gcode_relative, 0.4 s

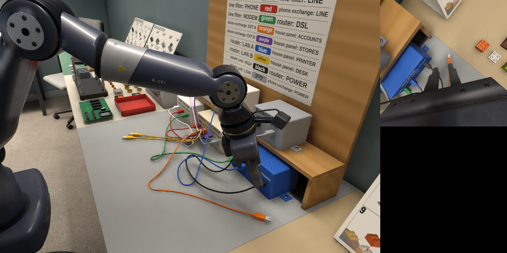R 633 -297 112, 31 -20 -93, -55 -83 -1, 25. Base. Camera 299 -643 486, 39 79 -48, 90 -44 1

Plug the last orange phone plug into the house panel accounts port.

G91 G1 X5.0 Y-20.5 Z-38.3 A-0.2 B0.3 C-1.3 S24.7
